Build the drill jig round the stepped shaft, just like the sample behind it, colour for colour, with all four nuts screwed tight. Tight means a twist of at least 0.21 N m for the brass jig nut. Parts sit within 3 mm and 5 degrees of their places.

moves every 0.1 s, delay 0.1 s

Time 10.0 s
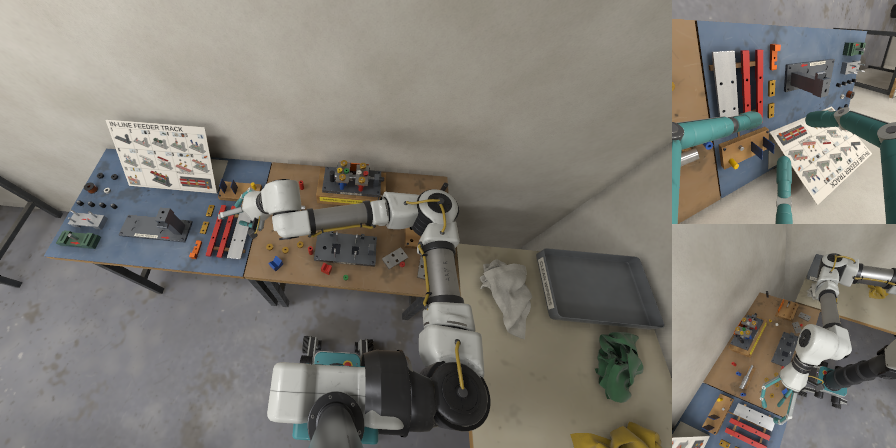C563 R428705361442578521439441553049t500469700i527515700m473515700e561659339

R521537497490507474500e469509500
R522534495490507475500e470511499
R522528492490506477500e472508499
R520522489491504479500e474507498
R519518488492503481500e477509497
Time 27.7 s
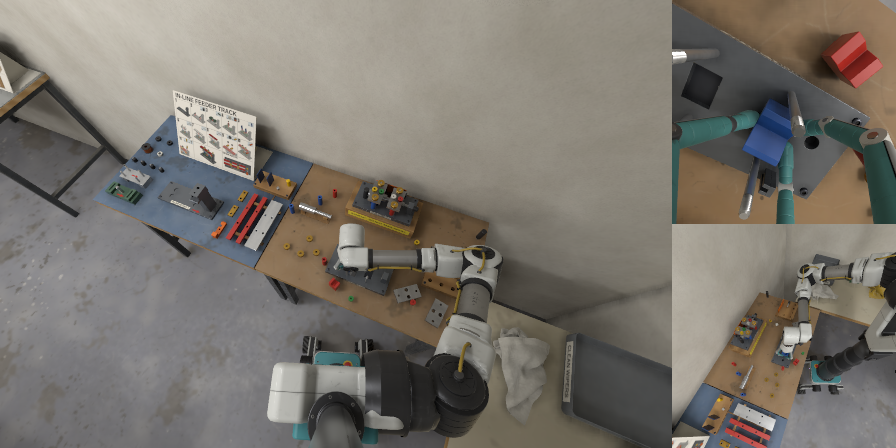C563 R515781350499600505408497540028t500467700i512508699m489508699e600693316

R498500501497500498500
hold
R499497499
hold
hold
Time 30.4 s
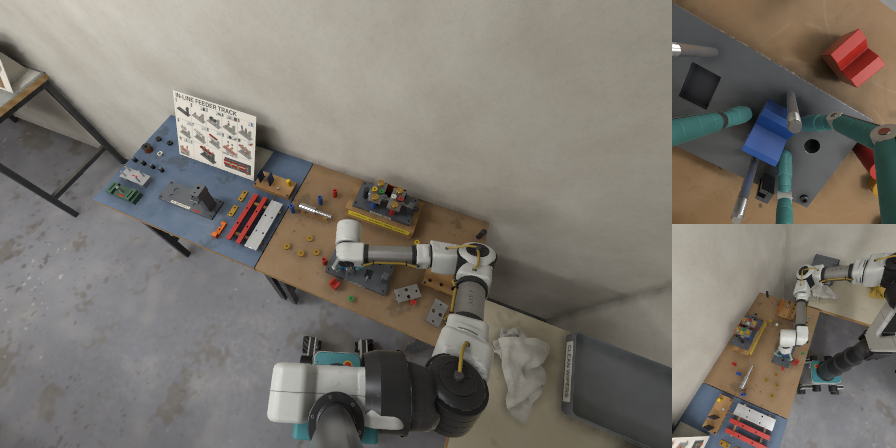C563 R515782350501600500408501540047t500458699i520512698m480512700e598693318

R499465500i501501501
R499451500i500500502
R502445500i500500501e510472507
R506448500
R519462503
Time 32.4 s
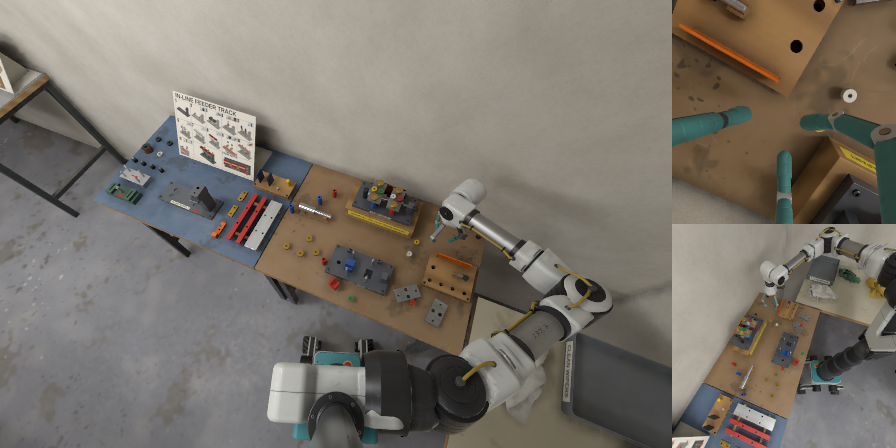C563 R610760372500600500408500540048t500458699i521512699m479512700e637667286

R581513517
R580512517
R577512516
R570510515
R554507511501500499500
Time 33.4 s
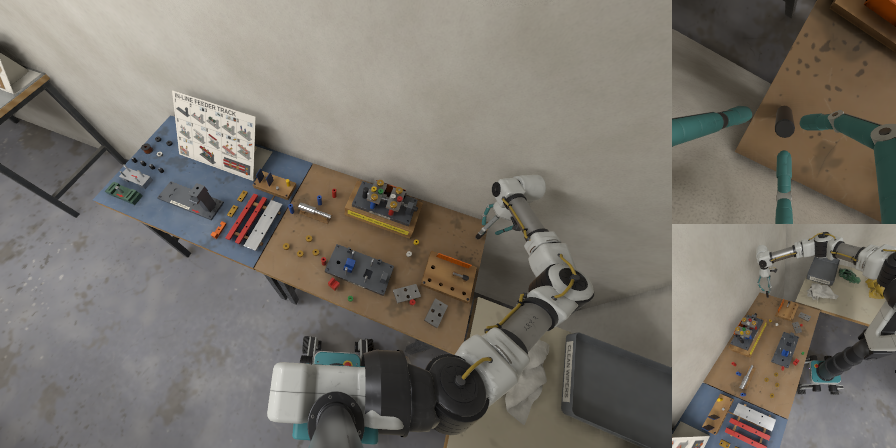C563 R654768381500600500408500540048t500458699i521512699m479512700e632671294

hold
hold
R498498499
R497497499
hold
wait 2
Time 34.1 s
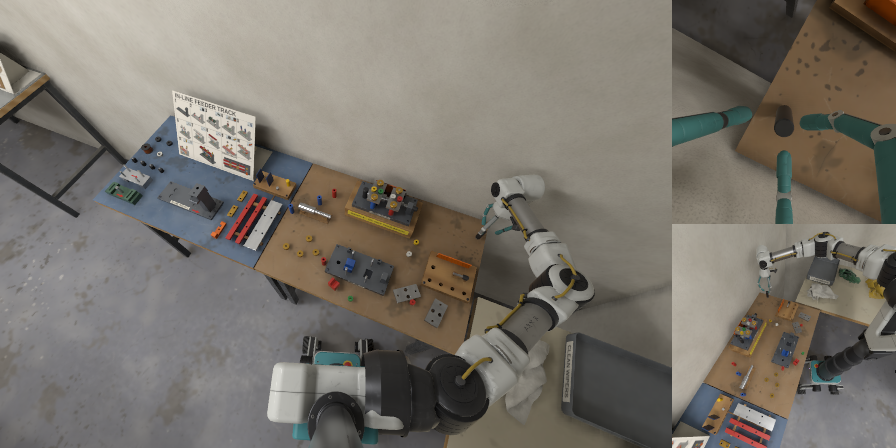C563 R653768381500600500408500540048t500458699i521512699m479512700e632671293

Rt500503500i498499500m501499500
Rt500508500
Rt500512500
Rt500512500
Rt500511500
Rt500505499i492495498m509495498
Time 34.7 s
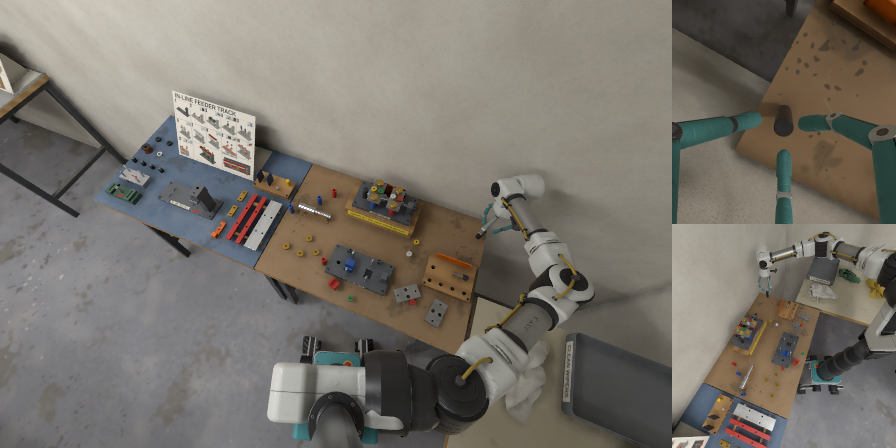C563 R653768381500600500408500540036t500472699i519511699m480511699e632671293

Rt500501500i501500500m501500500
Rt500503499i498499499m503499499
Rt500502501i504503501m496503501
hold
Rm497501501
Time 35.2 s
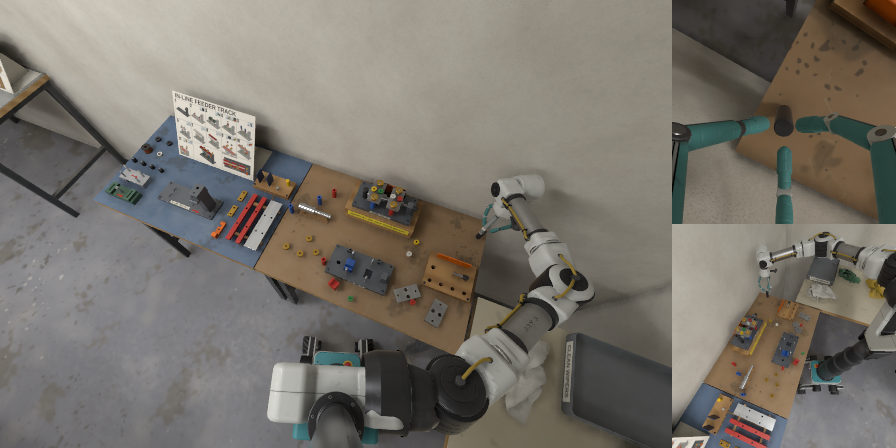C563 R653768381500600500408500540030t500477699i518511699m483511699e632671293

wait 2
R498502499
R498506499
R498512499e493505508
R499516499
R499515498
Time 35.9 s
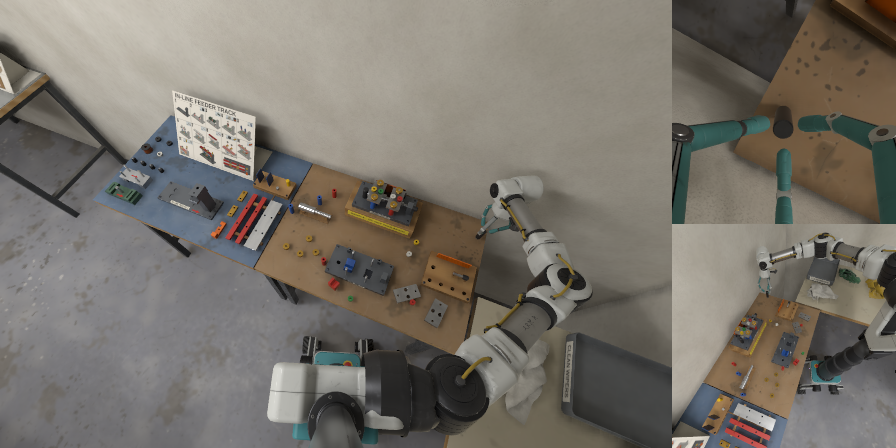C563 R653771381500600500408500540032t500477700i519511699m481511700e631672295

R499512498
hold
R499502499
hold
hold
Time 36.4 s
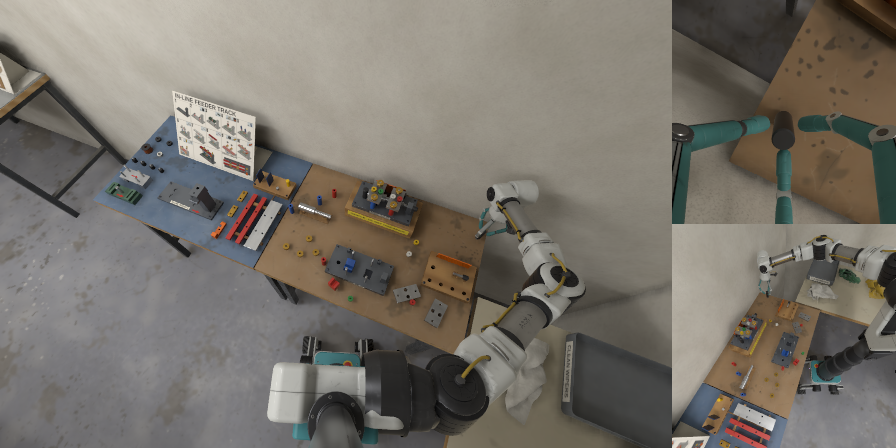C563 R653775381500600500408500540032t500477700i519511699m481511700e630674296

hold
Rt500504500i498499500m503499500
Rt500509500i493496500m508496500
Rt500502500i499499500m502499500
Rt500509497i490494497m511494496
Rt500518493i478487491m522487490
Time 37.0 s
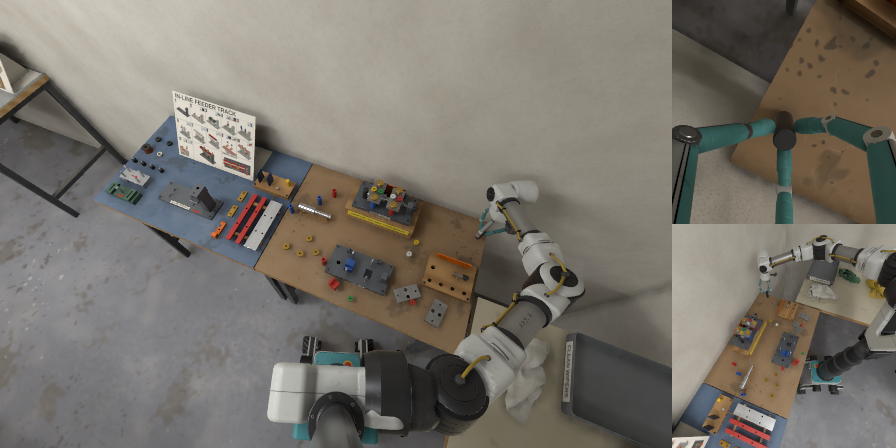C563 R653776381500600500408500540022t500483700i515509699m486509700e630674296

Rt500528489i467481484m533481484
Rt500527489i467481484m533480484
Ri468481484
R498496498
R496490496
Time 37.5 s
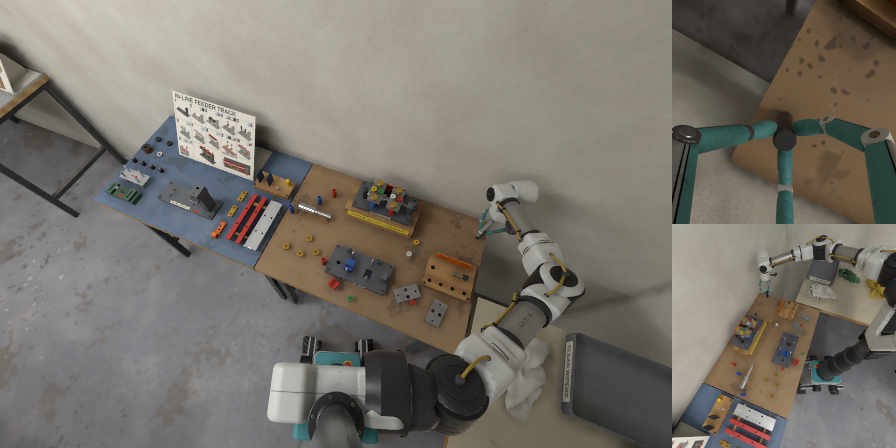C563 R653776381500600500408500540015t500486698i512508698m488508698e630674295

R491481493t500525490
R479465484
R464451473
R448442462
R437441456
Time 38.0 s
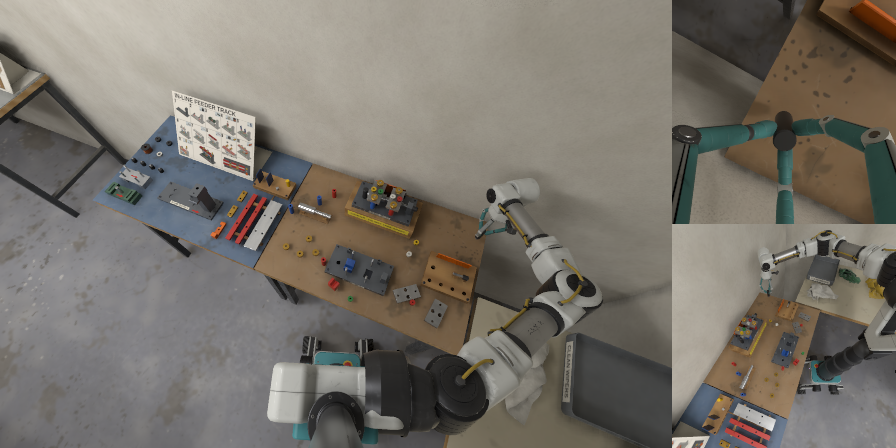C563 R645764375501600500408501540015t500486698i512508698m489508699e638667283

R429451456e518479463
R427465458
R425481461
R425491464m531479483
R424497468
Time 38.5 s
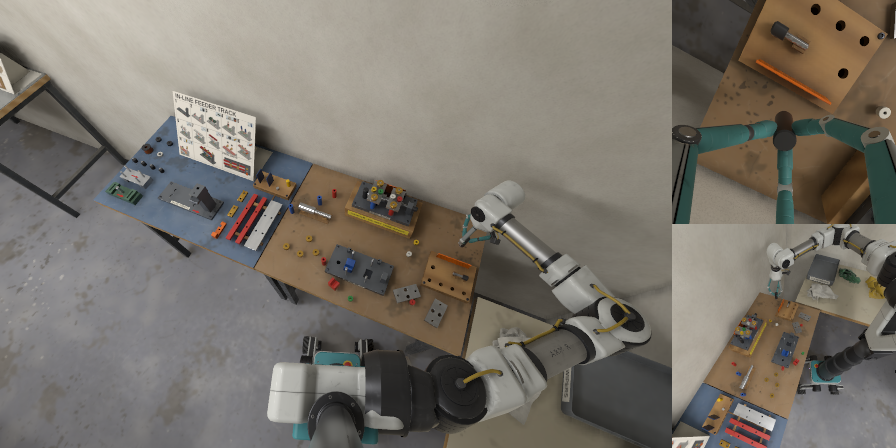C563 R616748359501600501408501540015t500486698i512508698m489508699e644661271

R424498472
R423499477e494505517
R423499480
R422499484
R422498487
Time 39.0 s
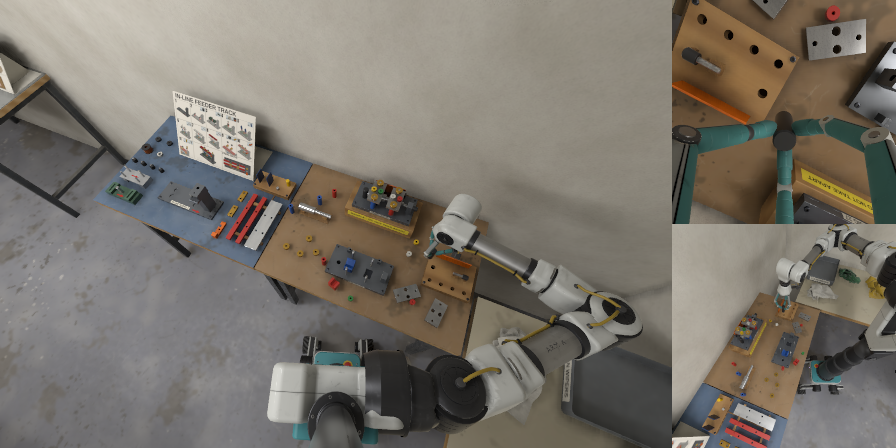C563 R584748348501600501408501540015t500486698i512508698m488507698e640664280

R421498491
R420498494500499501500e470512548
R419498498
R419498502
R418501505
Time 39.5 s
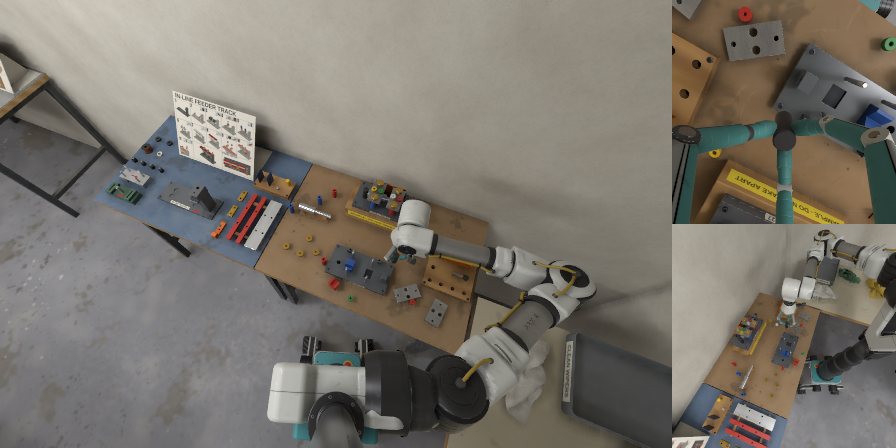C563 R550748346500600500408500539015t500486698i512508698m488507698e626670302

R418506508
R419518512
R422530514e438524538
R435541513e444526527
R451544511e456525516
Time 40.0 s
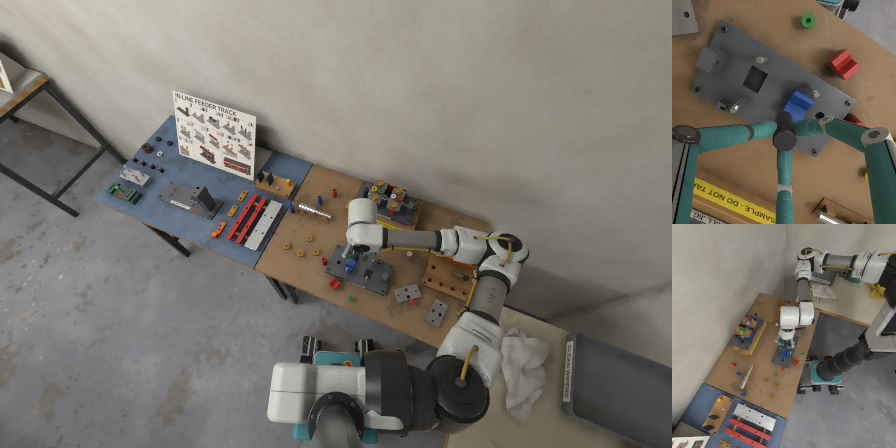C563 R516755351501600500408501539015t500486698i512508698m488507698e600680322

R472538506
R487527502
R497514500
hold
hold
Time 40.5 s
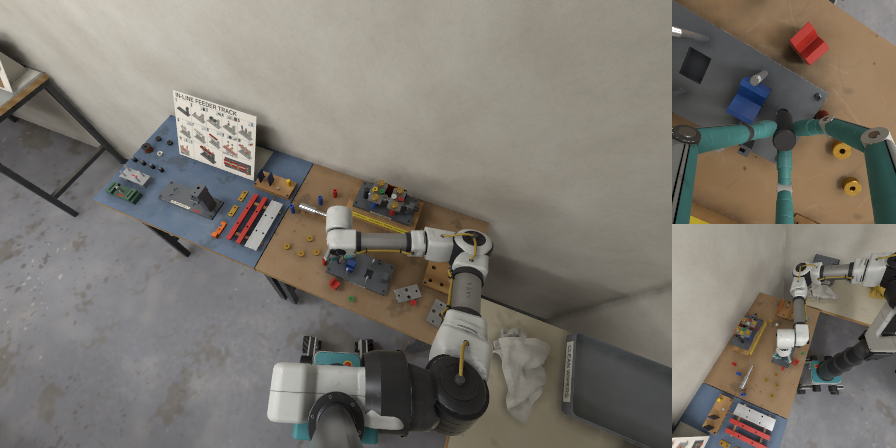C563 R507769353500600500408500539015t500486698i512508698m488507699e593686323

hold
hold
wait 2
Rt500525491i467482484m532479483
R500499500
hold
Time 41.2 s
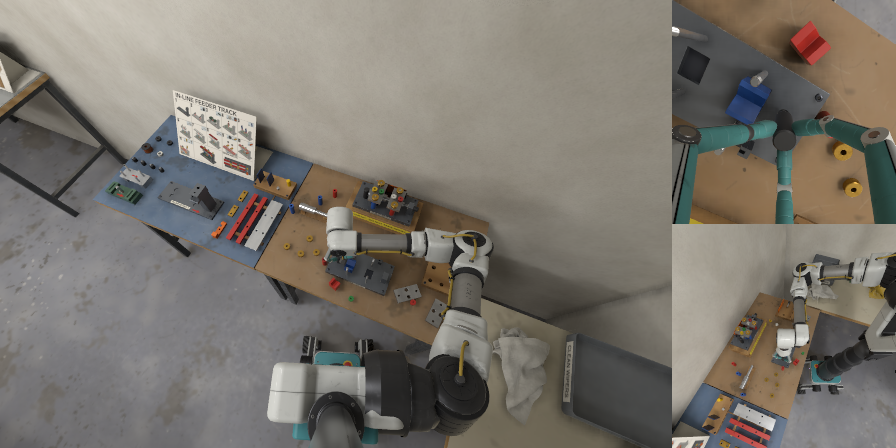C563 R507769353500600500408500539015t500486698i512508698m488507699e593686323

hold
hold
R499501498501500500500
R499503498
R499505498i469481484
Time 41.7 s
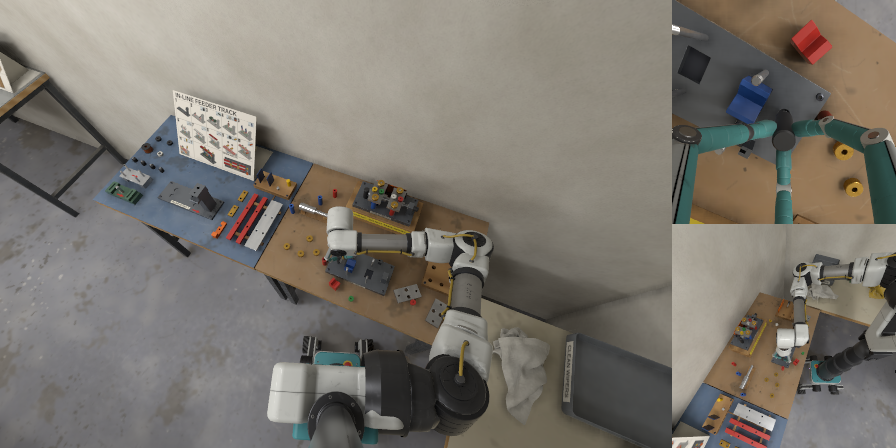C563 R507769353500600501408500539015t500486698i511508698m488507699e593687323

R499504499
R499505499
R499505499
R499506498
R499506499
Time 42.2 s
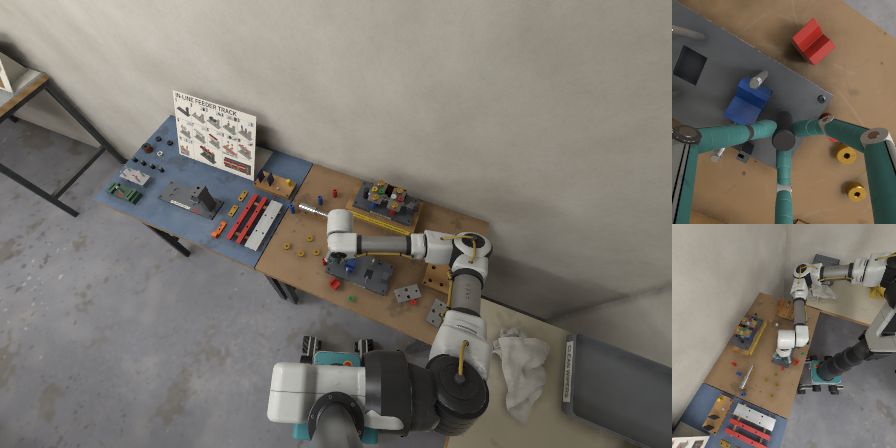C563 R507772353500600501408499539015t500486699i512508698m488507699e593688323

hold
R499501499
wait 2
R499500499t500513496i484490493m517490493
Rt500499500i500500501m500500501
Ri501500500m499500500
Rt500499500i501501500m499501500
Rt500499499i501501499m499501499
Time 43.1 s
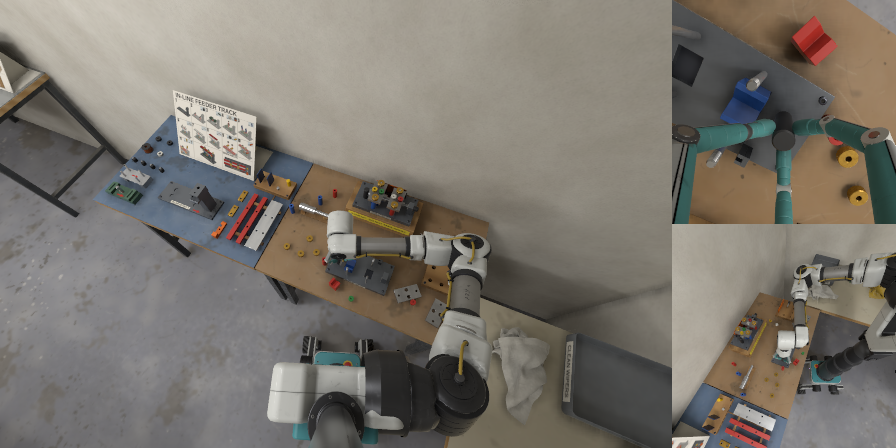C563 R507774353500600501408499539020t500484699i513509699m486508699e593689323

Rt500498500i502501500m498501500
Rt500497500i502501500m498501500
Ri502501500m498501500
Rt500498500i503501500m498501500
Rt500498501i503501501
Rm498501501
hold
Rm499501500
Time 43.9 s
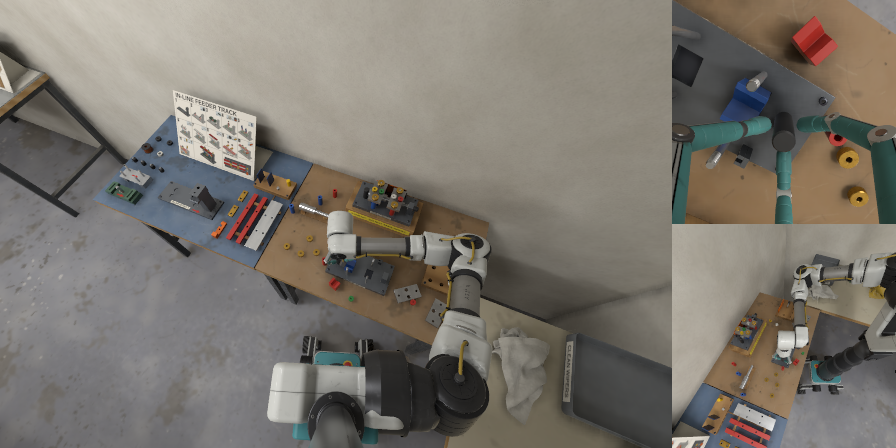C563 R507774353500600501408499539031t500478700i519511700m481511699e593689322

hold
R499495499
R499489499
R497480498501499500500
R495474497500496499500
R487475492500487498500
R477483484499473497500
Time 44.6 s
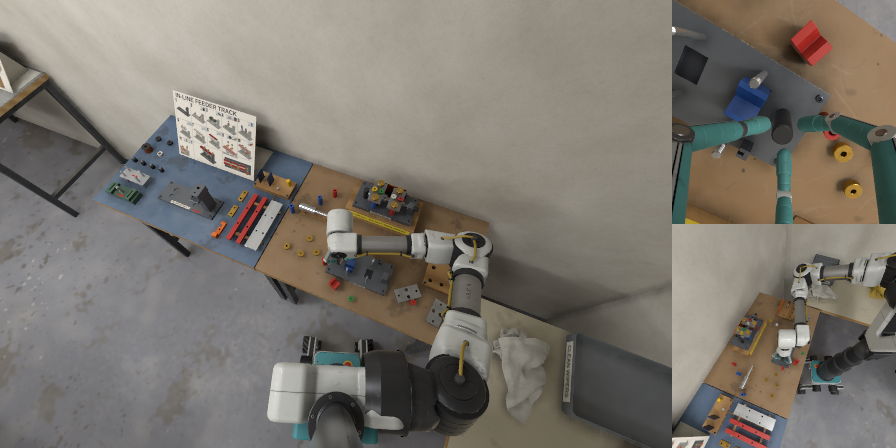C563 R507768353500600501407500537031t500478700i519511700m481511699e592686324

R469492473500457495500e474487516
R470498462500443494500
R479507453501436493500
R493518448502435494500
R504526452503444495500
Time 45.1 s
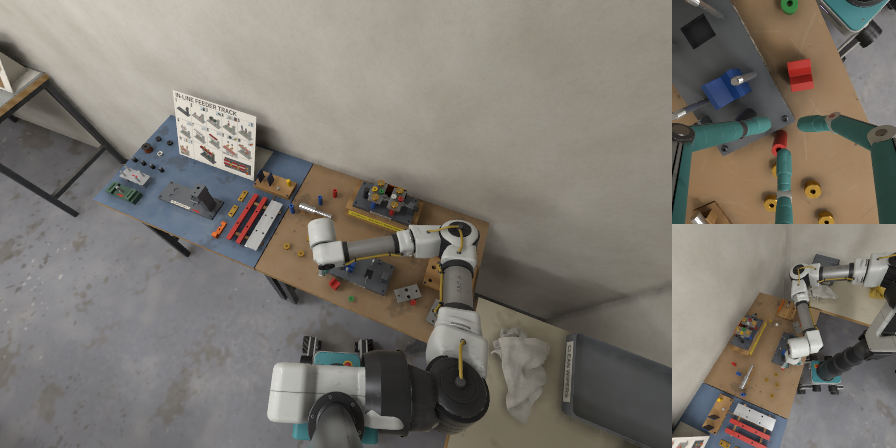C563 R497766339506600504406507466031t500478700i519511700m481511699e583682330

R510525462502458497500
R509519475501474498500
R505510487501487499500
hold
hold
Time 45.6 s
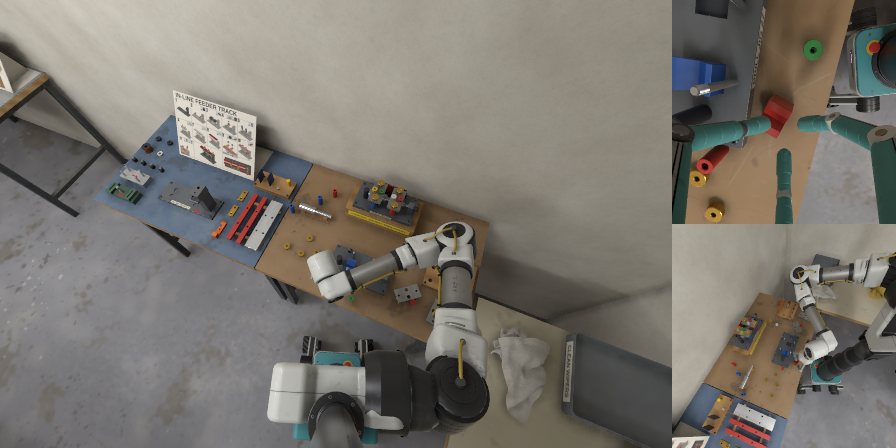C563 R500775327506599511434512426031t500478700i519511700m481511699e584684329

hold
Rt500489500i501500500
hold
Rt500489500
Rt500493500
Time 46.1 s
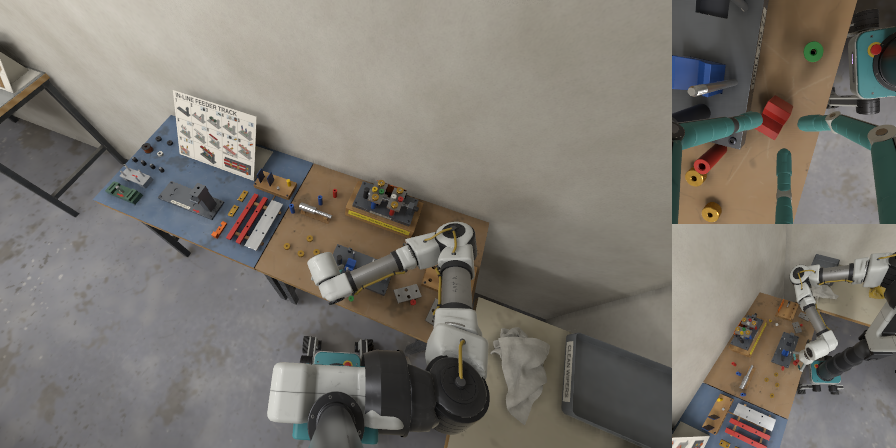C563 R500775327506599511435512425039t500467700i519511700m481511699e584684329

hold
hold
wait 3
R500504501
R501509503500499500500
R501517503
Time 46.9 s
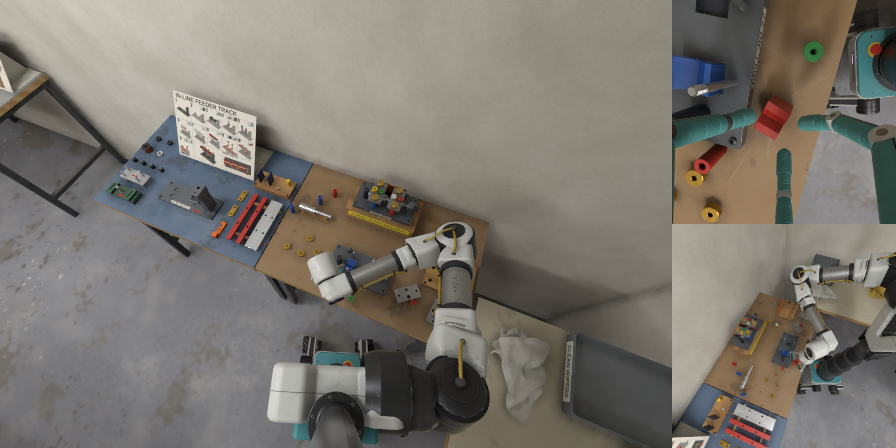C563 R500775328506599511435512425042t500463700i519511700m481511699e584684328

R500522502
R500522500
R499517499
R499510498
R499504499500500500500
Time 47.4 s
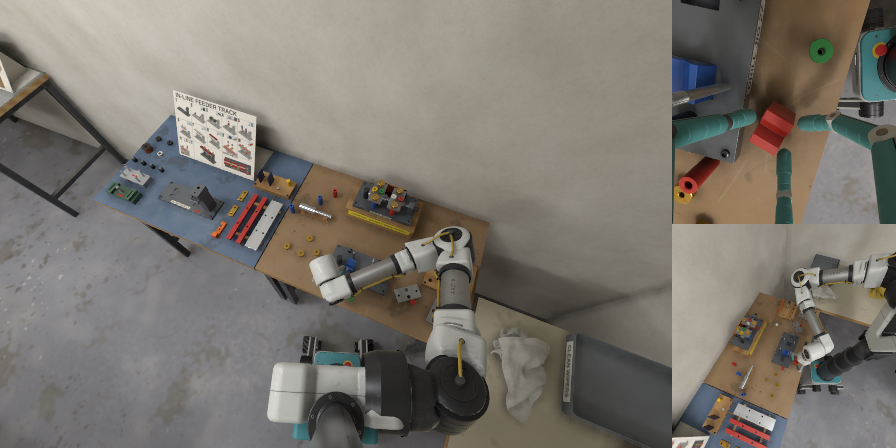C563 R501784328506599510435512425042t500463700i519511700m481511699e584688327

hold
hold
hold
Rt500512500i492495500m507496500
hold
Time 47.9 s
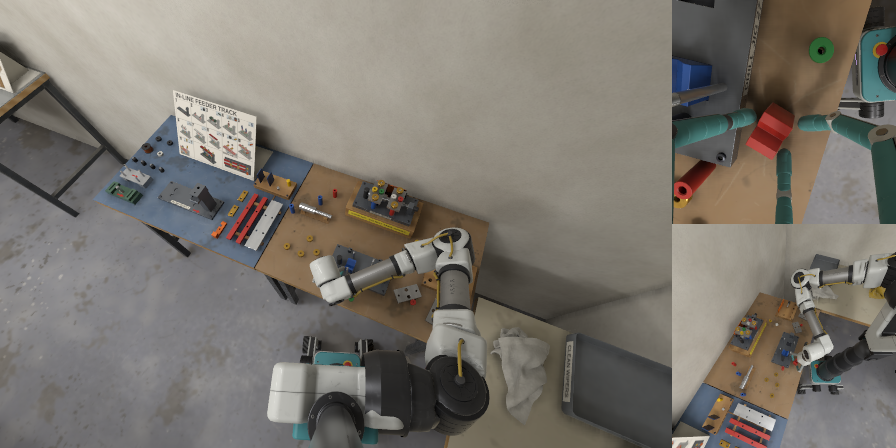C563 R501785328506599510435512425037t500466700i518510700m483510699e584689327

Rt500510500
Rt500511499i496497499m504497500
Rt500514498i495496499m505496500
Rt500516496i493494498m506494499
Rt500517495i492491497m507491498
Ri492488496m507489497
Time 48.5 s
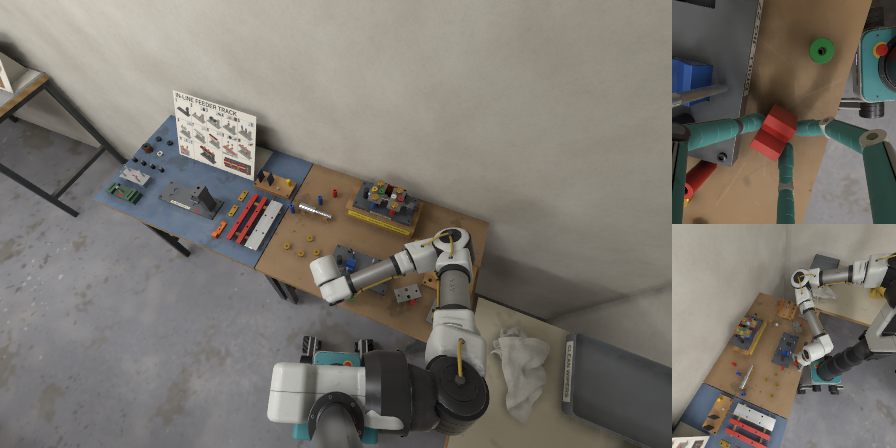C563 R501784328506599510435512425025t500474700i512510700m488509701e584688327

Rt500517495i492485495m507486495
hold
hold
R499499500
hold
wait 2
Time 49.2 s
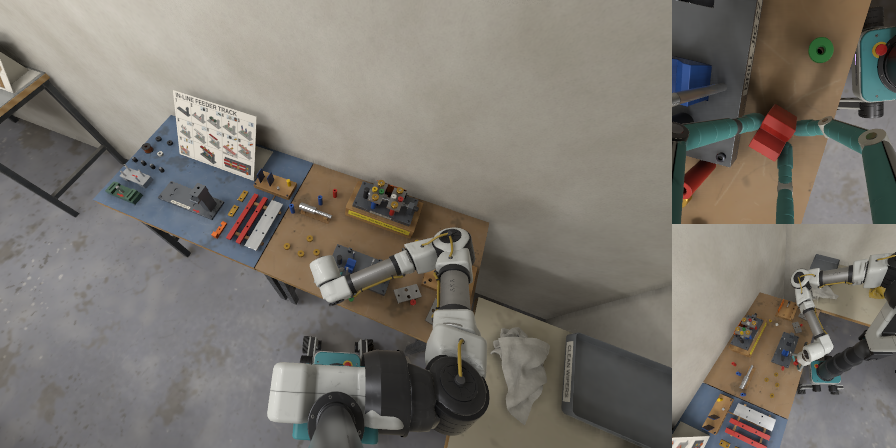C563 R501785328506599510435512425025t500472700i512508700m488508700e584689327

hold
R499499500
hold
R499499500
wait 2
R499492500
R500484499e502488504
R503468497500503500500
R510454494500509500500
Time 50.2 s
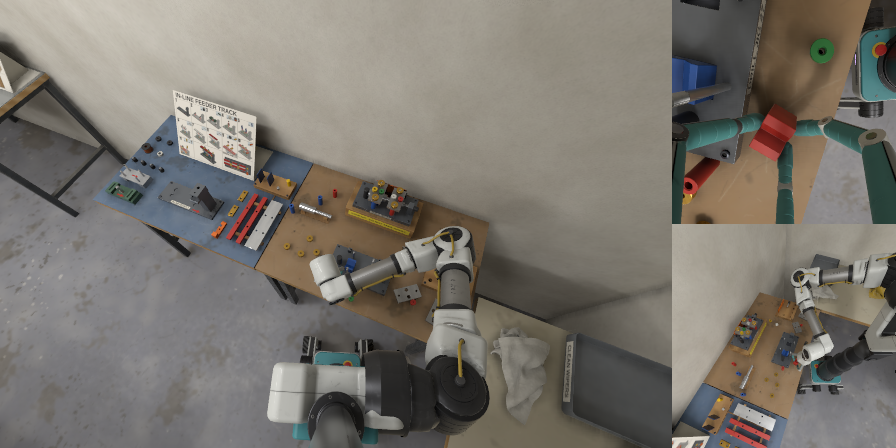C563 R501780328506599510435512425025t500472700i512508700m488508700e584685328

R525444490500521500500
R540442490500535499500
R552451496500548499500
R557463506500556499500
R554478522500560499500
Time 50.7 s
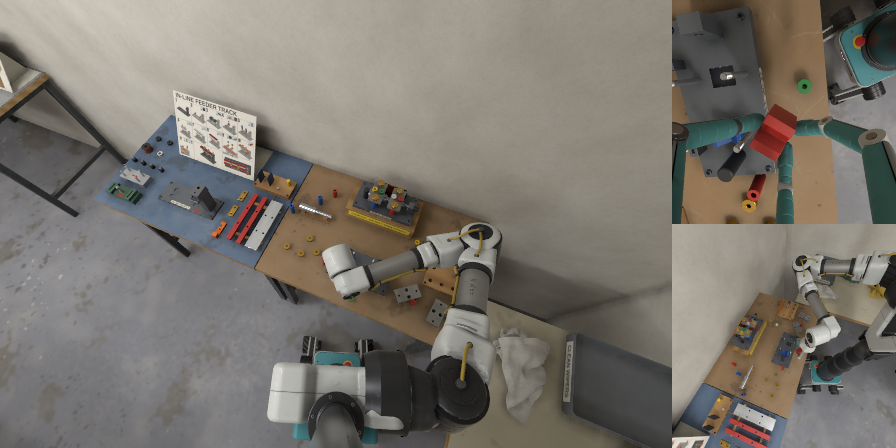C563 R518759327510599506406512468025t500472700i512508700m488508700e601677323

R548490535499559499500e539491477
R536500541499550499500e525494484
R524507539500539499500e515498490
R513519527501524499500
R505531514
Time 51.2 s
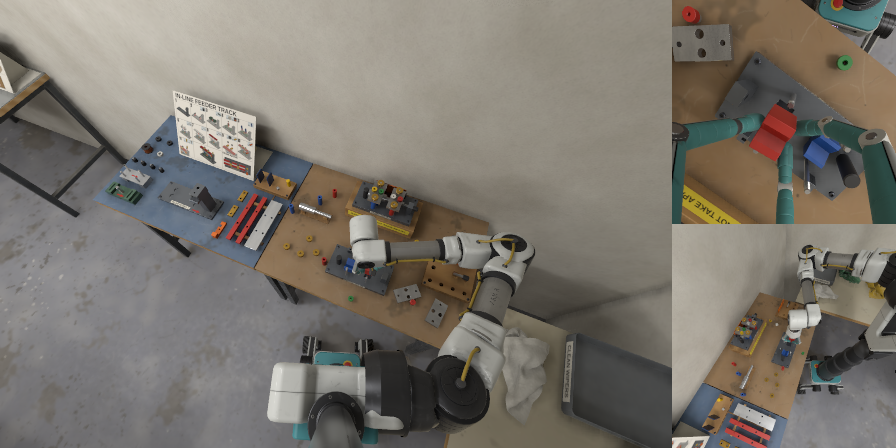C563 R533760341512599497407512536025t500472700i512508700m488508700e611676316

R501541504
R499543500
R499536499501500500500
R499525499
R499512499
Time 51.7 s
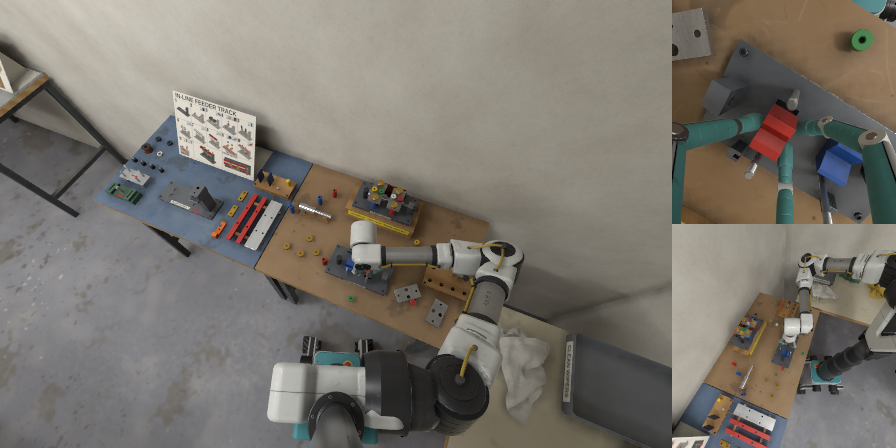C563 R534776342512599497409512539025t500472700i512508700m488508700e609684314

R499504499500500500500
hold
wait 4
R499498498
hold
hold
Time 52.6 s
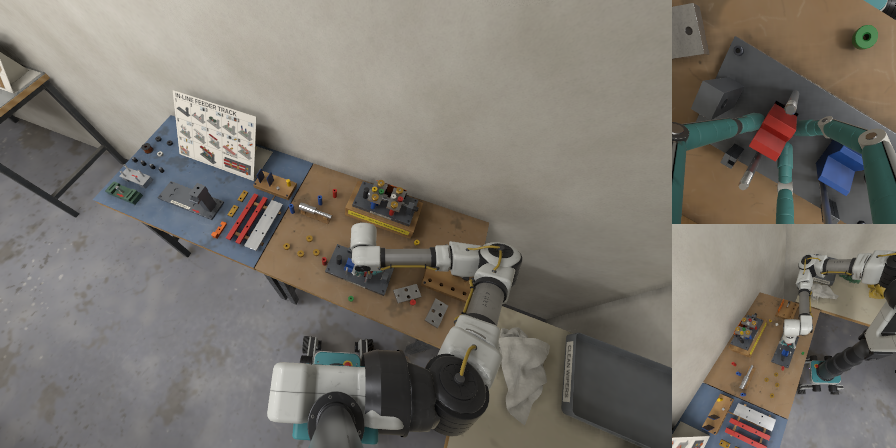C563 R534778342512599497409512539025t500472700i512508700m488508700e609685314

R500498498499501504500
R500499498499501508500
R501499498499501508500
R500500498
R499500499500500502500
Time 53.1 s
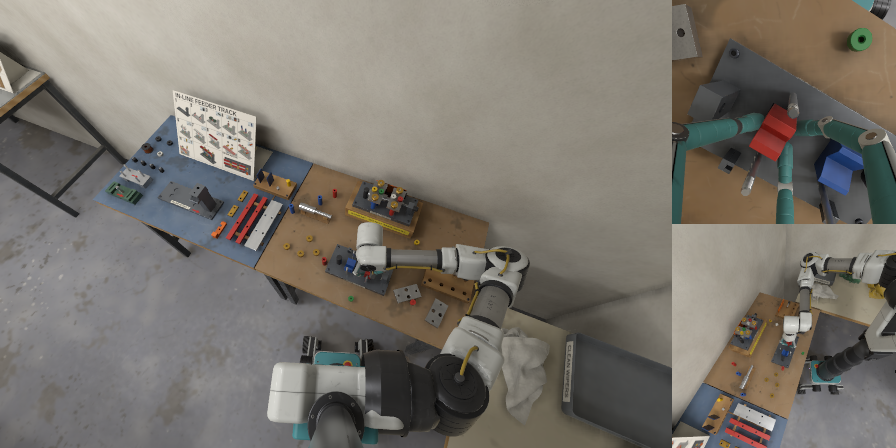C563 R533778342504600496408505540025t500472700i512508700m488508700e613685311

R498501500
R499500500
R501500500
hold
hold
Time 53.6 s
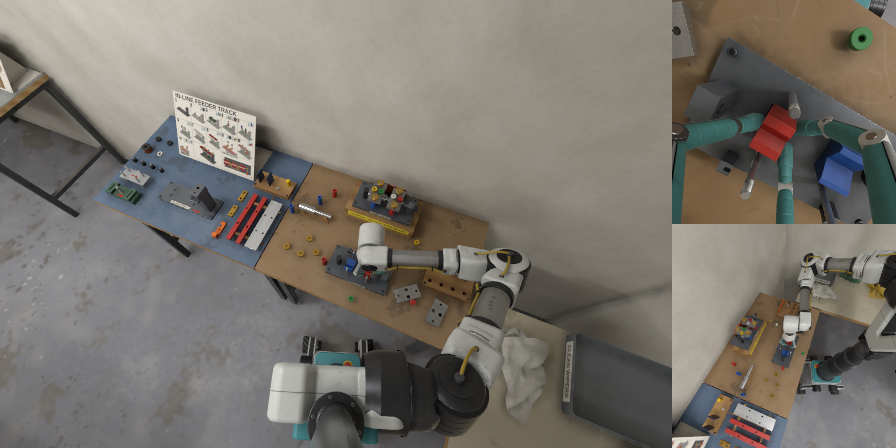C563 R534779342503600496408505540025t500472700i512508700m488508700e613686310

R499500499500500499500
R499500499500500498500
R498501498501500496500
R497501498502500495500
hold
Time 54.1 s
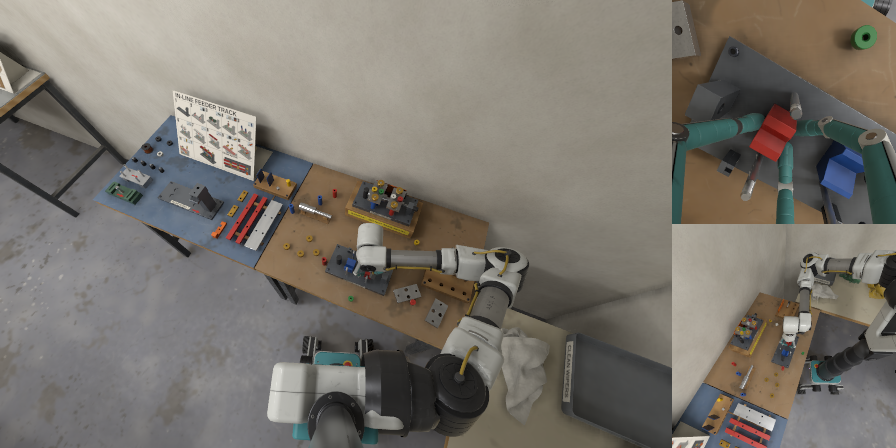C563 R534780342507600497408508539024t500473700i511508700m488508700e611686311

hold
hold
R499498499
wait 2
R499500499500500499500
R499502499
R498502499500500498500
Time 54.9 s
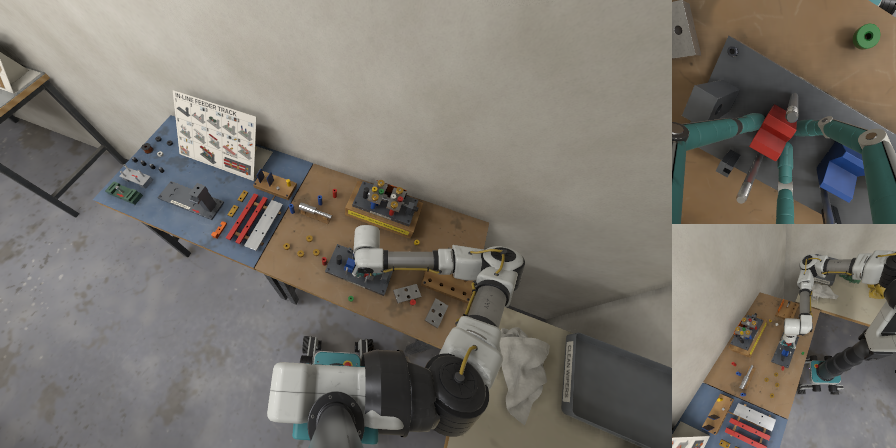C563 R534781342509600497409509540024t500473700i512508700m489508700e610687312

hold
hold
hold
Rt500489500i509505500m491505500
Ri507504499m493504499
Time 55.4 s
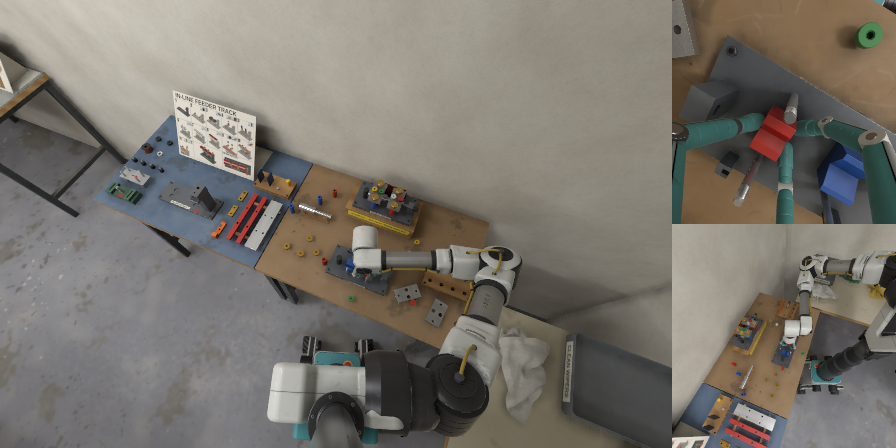C563 R534781342510599497409510540026t500471700i512509700m488509700e609687312

Rt500489500i507504499m493504499
R499499499t500495500i506504500m494504500
R500500499t500501500i503501501m497501501
Rt500503500e503496500
Rt500503500i500499500
